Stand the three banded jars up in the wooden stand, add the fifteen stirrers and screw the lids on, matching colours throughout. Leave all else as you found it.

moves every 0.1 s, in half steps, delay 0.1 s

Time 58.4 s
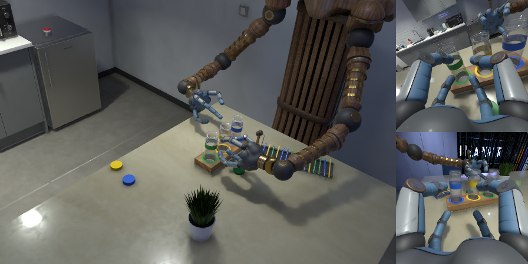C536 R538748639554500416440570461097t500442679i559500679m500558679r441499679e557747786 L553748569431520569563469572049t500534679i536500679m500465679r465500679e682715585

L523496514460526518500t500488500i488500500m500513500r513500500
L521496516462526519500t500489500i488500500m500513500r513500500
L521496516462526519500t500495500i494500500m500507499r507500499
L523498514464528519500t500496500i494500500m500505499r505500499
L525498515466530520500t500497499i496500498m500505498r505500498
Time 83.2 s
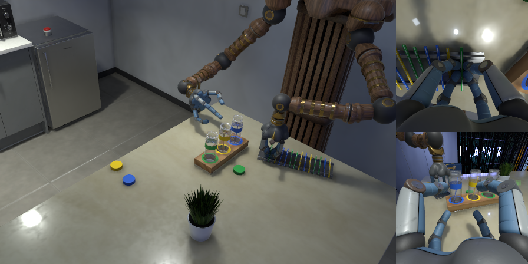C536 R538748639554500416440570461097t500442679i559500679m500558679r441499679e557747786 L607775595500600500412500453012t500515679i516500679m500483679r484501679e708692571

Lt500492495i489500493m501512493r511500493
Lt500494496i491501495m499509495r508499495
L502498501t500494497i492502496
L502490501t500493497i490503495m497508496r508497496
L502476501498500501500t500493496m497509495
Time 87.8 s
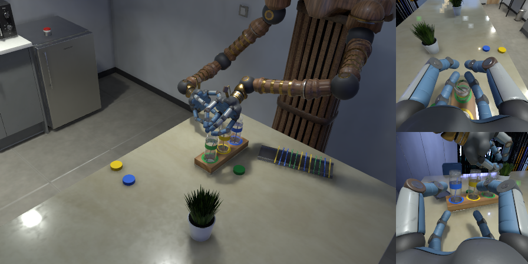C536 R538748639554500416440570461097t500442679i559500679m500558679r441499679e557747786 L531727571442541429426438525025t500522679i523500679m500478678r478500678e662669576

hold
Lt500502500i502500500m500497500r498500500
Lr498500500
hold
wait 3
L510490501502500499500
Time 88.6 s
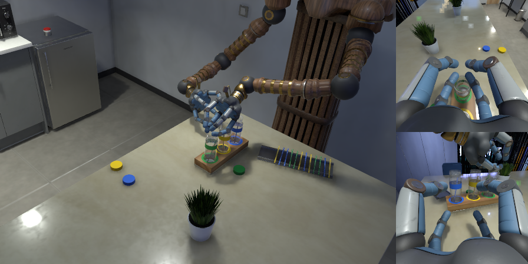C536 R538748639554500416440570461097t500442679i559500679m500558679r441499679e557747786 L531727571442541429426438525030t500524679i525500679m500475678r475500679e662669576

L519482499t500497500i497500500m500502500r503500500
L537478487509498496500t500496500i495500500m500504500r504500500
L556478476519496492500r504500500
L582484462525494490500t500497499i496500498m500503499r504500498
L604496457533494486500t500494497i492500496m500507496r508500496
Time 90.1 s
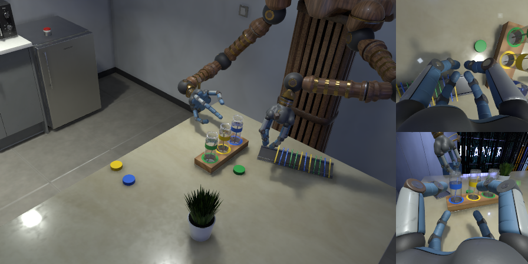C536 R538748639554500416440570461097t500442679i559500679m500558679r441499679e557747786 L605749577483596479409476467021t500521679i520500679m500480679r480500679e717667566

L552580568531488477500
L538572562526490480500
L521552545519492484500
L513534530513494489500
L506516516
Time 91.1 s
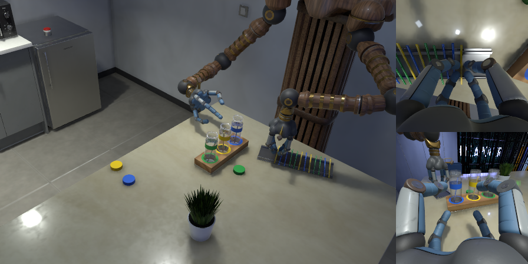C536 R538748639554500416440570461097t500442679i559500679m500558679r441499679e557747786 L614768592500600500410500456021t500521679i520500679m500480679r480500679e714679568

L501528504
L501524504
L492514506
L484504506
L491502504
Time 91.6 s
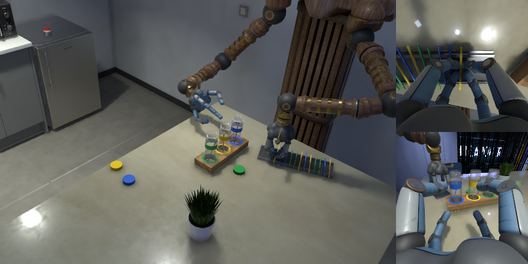C536 R538748639554500416440570461097t500442679i559500679m500558679r441499679e557747786 L612773593500600500410500456021t500521679i520500679m500480679r480500679e712683569

L504506501t500497500i497500500m500502500r503500500
L508508500t500495500i495500500m500505500r505500500
L506508502t500495500
Lt500499499i497500498m500502499r503500498
L502502501t500496497i493500496m500506496r507500496
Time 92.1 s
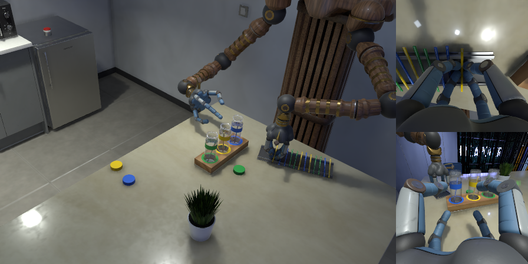C536 R538748639554500416440570461097t500442679i559500679m500558679r441499679e557747786 L613775593500600500410500456013t500516678i516500679m500483678r484500679e712684569

Lt500493496i489500494m500510494r511500494
Lt500492496i488501494m500511494r512499494
Li489502494m499509495r510498495
Lm498508496r508497496
L502494501i490504495
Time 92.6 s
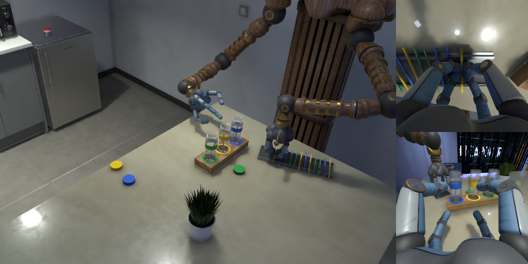C536 R538748639554500416440570461097t500442679i559500679m500558679r441499679e557747786 L612775593500600500410500456008t500514677i513498677m502486677r488502677e712684569

L502486501m497508496
L501470502497502503500e499478496
L497448503492504506500i490505494r508496496
L491422502484506512500
L485402502477508517500
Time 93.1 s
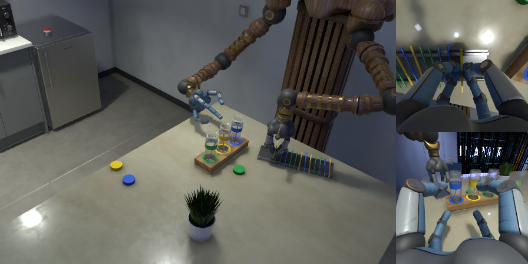C536 R538748639554500416440570461097t500442679i559500679m500558679r441499679e557747786 L611764593495600494409492459008t500514677i513498677m501486677r487502677e714677568

L475390502472510520500
L460388502467512522500i490506494r508495495
L444394502465512524500
L430400500465512524500
L419408499463512521500
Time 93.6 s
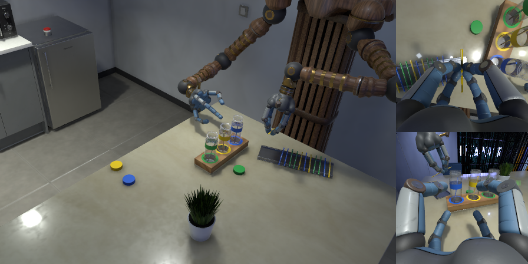C536 R538748639554500416440570461097t500442679i559500679m500558679r441499679e557747786 L595732591470588464411461477008t500514677i513499677m501486677r488502677e708661566

L412416497463512521500i490507494r508494495
L405426498463512521500
L400434496461510521500
L393446497459508520500i490508494m496508496
L389458498459508520500
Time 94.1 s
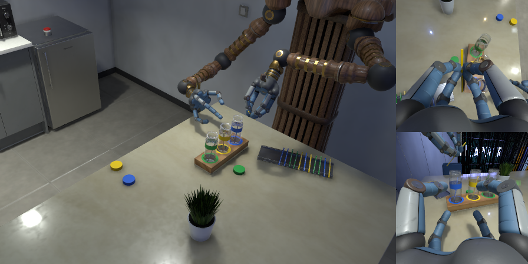C536 R538748639554500416440570461097t500442679i559500679m500558679r441499679e557747786 L570715590453567442418443501008t500514677i513499677m501487677r488502677e685651568

L395474497462508519500
L408490496466506518500
L431500494474506514500t501493496m495507496r508493496
L458508495483504510500
L482508497490502506500
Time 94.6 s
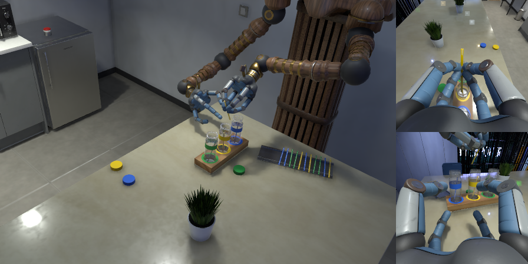C536 R538748639554500416440570461097t500442679i559500679m500558679r441499679e557747786 L547711588443543430426436521008t500514677i513499677m501487677r487501677e665652575

L496504499
hold
hold
hold
hold
L501506496
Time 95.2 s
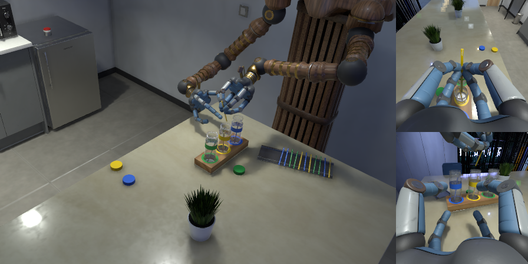C536 R538748639554500416440570461097t500442679i559500679m500558679r441499679e557747786 L545712588442541430427435522008t500514677i513499677m501487677r487501677e664653575

L498516491502500501500
L500530492502498499500t501494497m494507496r508492496
L503542497502498499500t501493497
L509548506t501493496r508492495
L515550514t501495497i492504496m496506497r506496497
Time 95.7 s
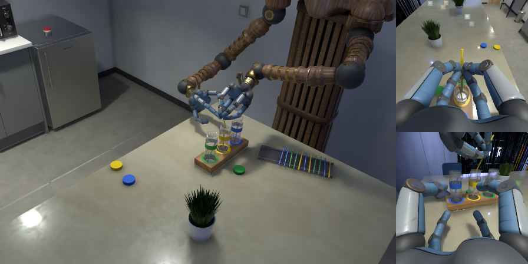C536 R538748639554500416440570461097t500442679i559500679m500558679r441499679e557747786 L545721587443543430426436520008t500514678i513499677m501486677r487501678e663658575

L515538514t500498499i497502499m498502499r502498499
L510524511t500501500i501500500m500499500r499500500
L507512504t500502500i501501500r499500500
Lt500502500i502501500m500498500r498499500
Lt500503500i502501500m499498500r497499500
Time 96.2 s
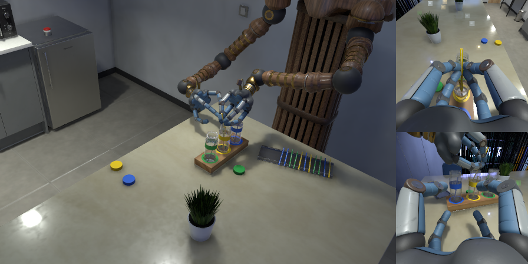C536 R538748639554500416440570461097t500442679i559500679m500558679r441499679e557747786 L547727589443542430426436521012t500516678i515498678m502484677r486502678e663663576

Lt500505500i506501500m499495500r493499500
Lt500506500i506501500m499494500r493499500
Lt500504501m499495501r494499501
Li503501501
L504498501
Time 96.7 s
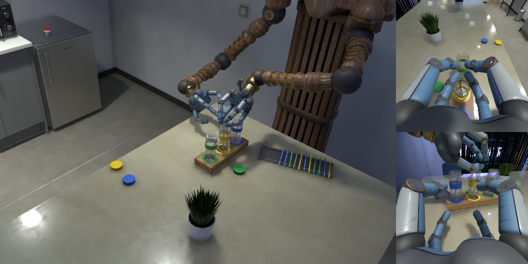C536 R538748639554500416440570461097t500442679i559500679m500558679r441499679e557747786 L547727589443543430426436521025t500523679i522500678m500478678r478500678e663662576

Lm500499501
hold
hold
hold
hold
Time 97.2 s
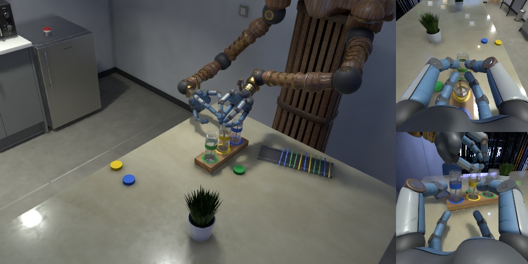C536 R538748639554500416440570461097t500442679i559500679m500558679r441499679e557747786 L547727589443543430426436521026t500523679i522500679m500477679r478500678e663662576

hold
hold
Lt500502500i502500500m500498500r498500500
hold
Li502500500
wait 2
L509488504502500499500
L517476507504500499500t500497500i497500500m500503500r502500500
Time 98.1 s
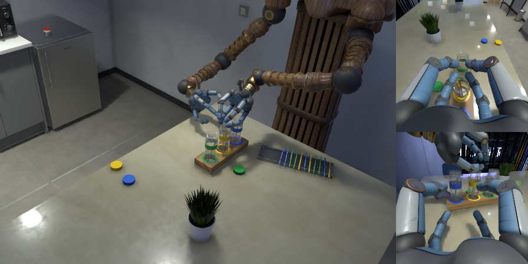C536 R538748639554500416440570461097t500442679i559500679m500558679r441499679e557747786 L547727590443543430426436520030t500525679i524500679m500475679r476500678e663662576

L537462508511498497500t500499499i498500499m500502499r501500499
L562456506519496491500t500496498i493500497m500507497r506500498
L592464504528494487500t500497500i497500500m500503500r503500500
L614480499536494483500t500498500i497500499m500503499r502500499
L626504494541492480500t500496498i494500497m500507497r506500497
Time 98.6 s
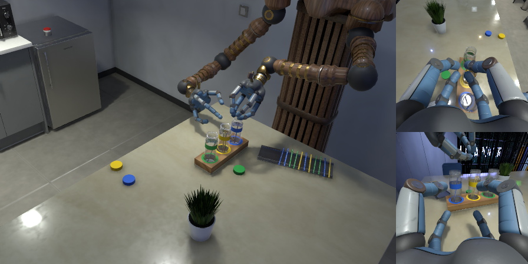C536 R538748639554500416440570461097t500442679i559500679m500558679r441499679e557747786 L570719591452565441419442502020t500520678i519500677m500481678r480500677e681655569

L630524493541490478500t500501500i501500500m500499500r499500500
L628544494541490478500t500498499i497500499m500503499r503500499
L621558495542490476500t500496498i494500497m500506497r506500497
L613574495542488474500t500493497i490500495m500510495r509500496
L602586496542486474500t500503502i505500503m500495503r495500503
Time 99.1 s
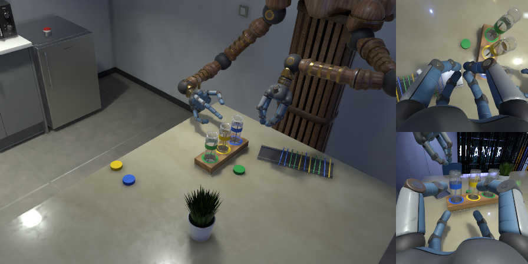C536 R538748639554500416440570461097t500442679i559500679m500558679r441499679e557747786 L600732590471589464410462478008t500515675i512500674m500488674r487500674e711659566

L588600496540486473500t500504502i505500503m500495503r494500503
L571606496538488475500t500500501i499500500m500501500r500499500
L553604495533488476500t500502502i504500502m500496502r497500502
L536594497528490479500
L521570499521492483500
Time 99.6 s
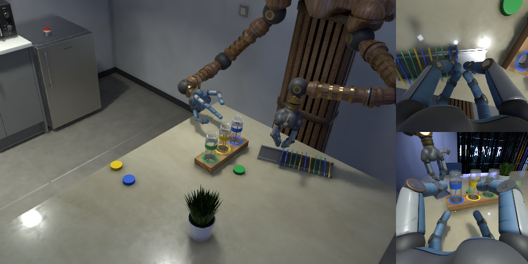C536 R538748639554500416440570461097t500442679i559500679m500558679r441499679e557747786 L618760590495600494409493460018t500519679i518500678m500482678r481500678e721674568

L512546501513494489500e483520502
L506520502e490506499
hold
hold
hold
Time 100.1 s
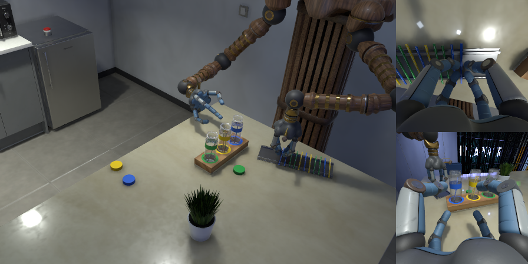C536 R538748639554500416440570461097t500442679i559500679m500558679r441499679e557747786 L620767590500600500409500457021t500520679i520500679m500480679r480500678e720676568

L501512502
L501524502
L501528502
L499524502
L492514506500502500500
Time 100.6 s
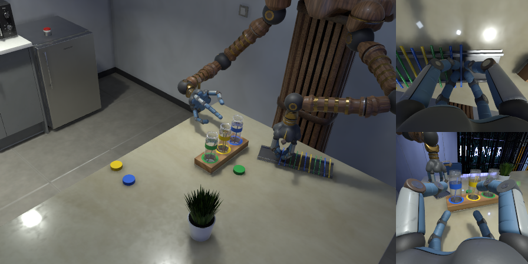C536 R538748639554500416440570461097t500442679i559500679m500558679r441499679e557747786 L619773590500600500409500458021t500520679i520500679m500480679r480500678e719680568

L485504509
L490502506500500500500
L502506501t500497500i498500500m500502500r502500500
L508508500t500495500i496500500m500505500r504500500
L506508500i495500500
